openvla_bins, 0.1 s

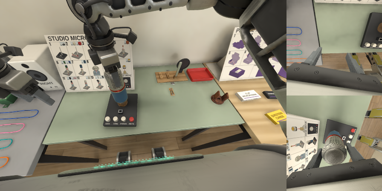R -112 -72 368, 0 57 82, 47 72 -51, 72. L -368 16 337, 0 57 82, 99 13 -9, 76. Base. Head -6 55. Camera 476, 0 -57 -82

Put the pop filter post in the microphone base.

128 123 120 128 128 128 168 128 128 128 128 128 128 175 128 128 128 128 128
